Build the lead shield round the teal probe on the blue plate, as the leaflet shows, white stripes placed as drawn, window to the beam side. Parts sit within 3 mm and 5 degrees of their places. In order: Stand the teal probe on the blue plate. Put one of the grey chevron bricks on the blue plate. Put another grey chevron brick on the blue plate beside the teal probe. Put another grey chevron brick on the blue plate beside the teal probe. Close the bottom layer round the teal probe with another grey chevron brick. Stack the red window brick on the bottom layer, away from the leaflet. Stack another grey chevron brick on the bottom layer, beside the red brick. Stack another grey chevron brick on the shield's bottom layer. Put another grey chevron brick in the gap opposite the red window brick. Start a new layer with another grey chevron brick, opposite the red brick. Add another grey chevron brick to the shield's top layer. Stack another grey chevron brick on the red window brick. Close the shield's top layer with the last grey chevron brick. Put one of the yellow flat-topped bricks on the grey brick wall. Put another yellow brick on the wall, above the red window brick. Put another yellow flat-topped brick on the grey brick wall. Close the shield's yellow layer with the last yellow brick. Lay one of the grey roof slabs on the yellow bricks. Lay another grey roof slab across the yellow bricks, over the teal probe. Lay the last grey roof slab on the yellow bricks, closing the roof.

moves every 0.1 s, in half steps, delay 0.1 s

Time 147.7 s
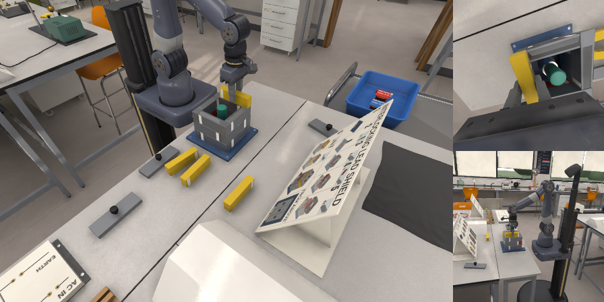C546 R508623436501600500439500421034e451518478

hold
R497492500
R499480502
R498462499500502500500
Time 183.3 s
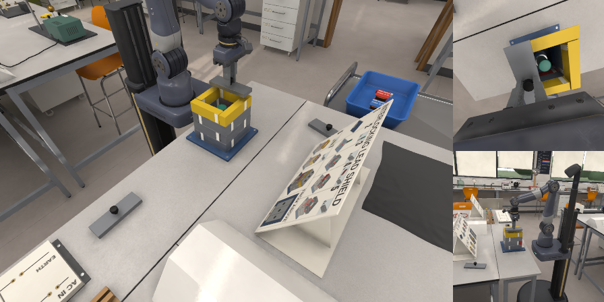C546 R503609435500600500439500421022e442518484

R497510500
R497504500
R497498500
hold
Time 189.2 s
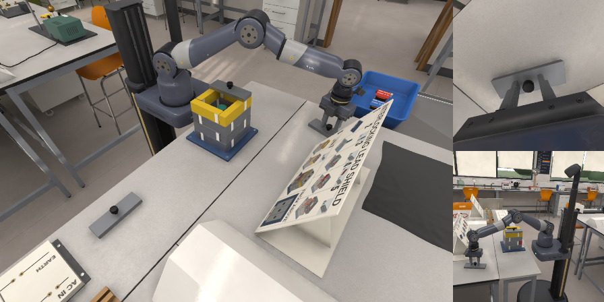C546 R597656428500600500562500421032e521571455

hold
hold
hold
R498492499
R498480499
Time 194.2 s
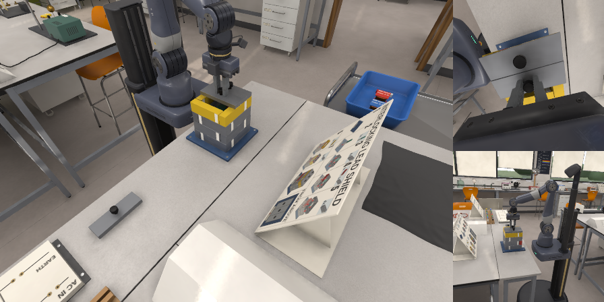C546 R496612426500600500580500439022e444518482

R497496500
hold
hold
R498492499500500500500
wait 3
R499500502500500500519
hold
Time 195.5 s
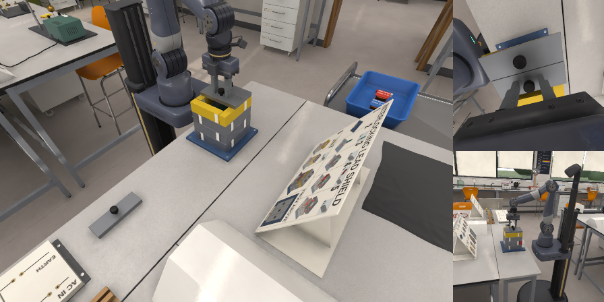C546 R496612426500600500580500439041e444517482

R497468500
R494452495500502500500
R483448482500510500500
R463464459500522500500
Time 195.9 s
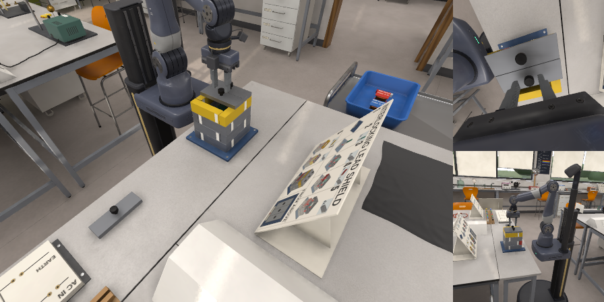C546 R495604425500600500579500438041e442518485

R444486435500534500500
R429504419500542500500
R420518410500546500500
R417530407499548502500
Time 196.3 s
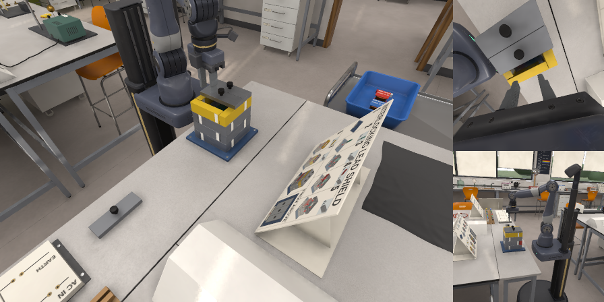C546 R482602411501600500559500419041e445518480

R419538411499546502500
R421546413499546502500
R422550414499546502500
R424556415499544502500
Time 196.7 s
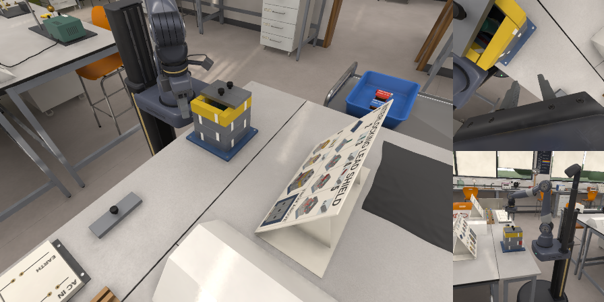C546 R464611391500600501527501404041e447520464

R424560415499544502500
R425560416499544502500
R427556417499544502500
R424558415499544502500
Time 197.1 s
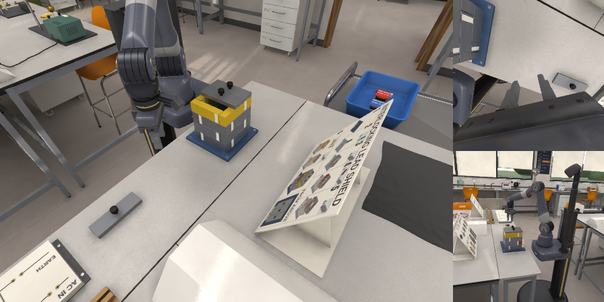C546 R447623373500600501494501400041e444526445

R425556413497544500500
R425552413497546500500
R427546417499544502500
R432544424499540502500
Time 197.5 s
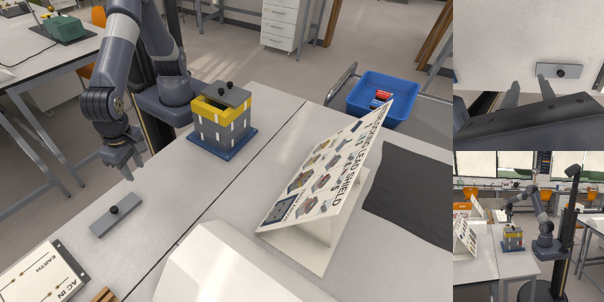C546 R430635354501600501461501408041e436538426

R442540434499534502500
R457532450497526500500
R471524468497518500500
R486514485
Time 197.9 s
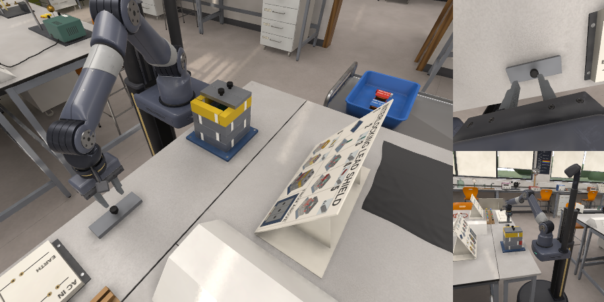C546 R418643341500600500441500420041e431549416

R495508496500504500500
hold
hold
hold
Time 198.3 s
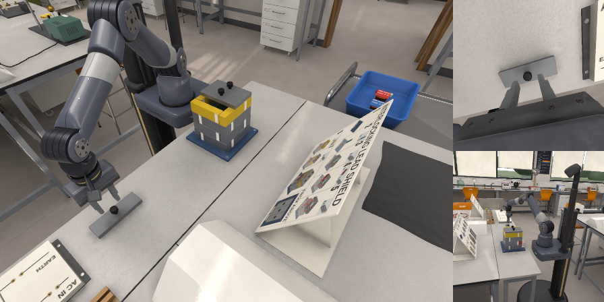C546 R417644340501600500438500421041e430550415

hold
hold
R503498502
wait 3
R502510504500498500500
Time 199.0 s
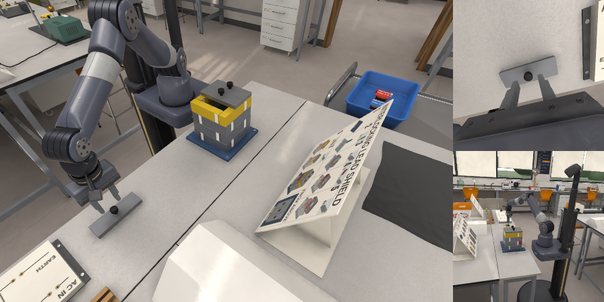C546 R417644340500600500438500421041e431550415

R502522504
R503536502
R502542501
R500536503
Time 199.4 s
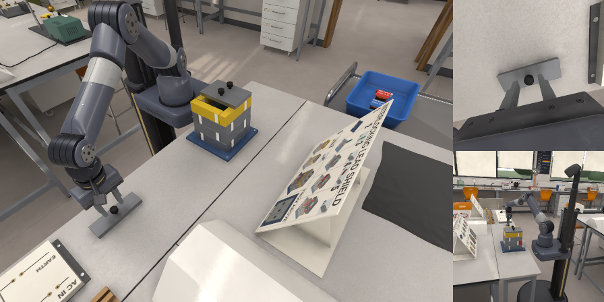C546 R418652340501600500439501421041e430552413

R500522503
R500510503
hold
hold
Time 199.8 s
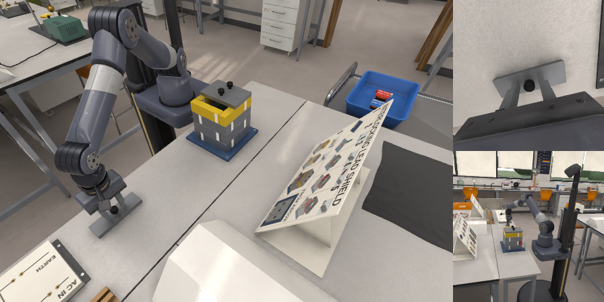C546 R418655340500600500439500421041e430553412

hold
R502498501499500502460
hold
hold
hold
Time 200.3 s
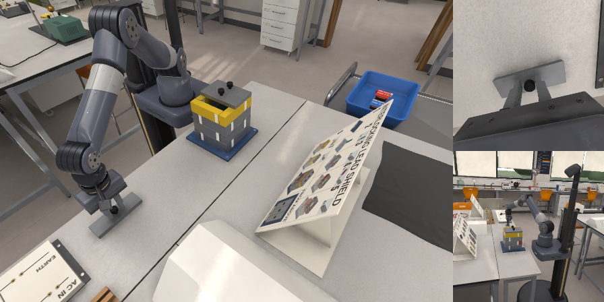C546 R418655340500600500439500421022e430553412

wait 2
R500498503
R500488503
R500472503
R504442505500502500500
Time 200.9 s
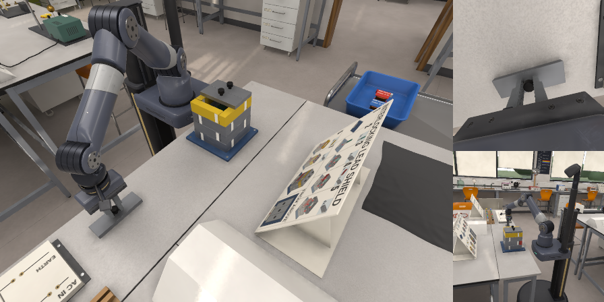C546 R418655340500600500439500421022e430553412

R509416512498506499500
R524402528500516500500
R541406546500526500500
R555428559499534502500
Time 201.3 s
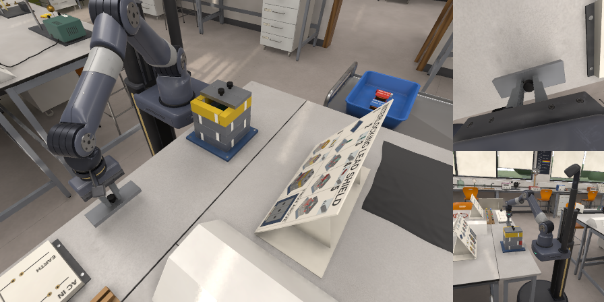C546 R422638344500600500432500427022e434542422

R563444570499540502500
R565452574500542500500
R566452575500544500500
R563452573500542500500
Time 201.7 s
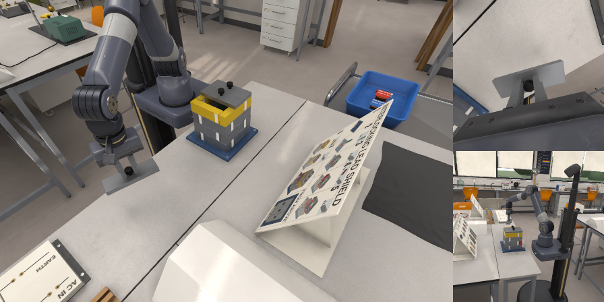C546 R436627359500600500413500451022e441530437

R565448574500542500500
R563446573500542500500
R564444571500542500500
R564444571500542500500
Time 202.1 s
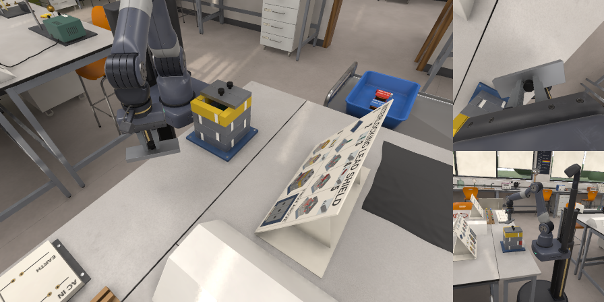C546 R450618375500600500402500482022e445523454

R565446574500542500500
R565452574500544500500
R566456572500544500500
R567464573500544500500
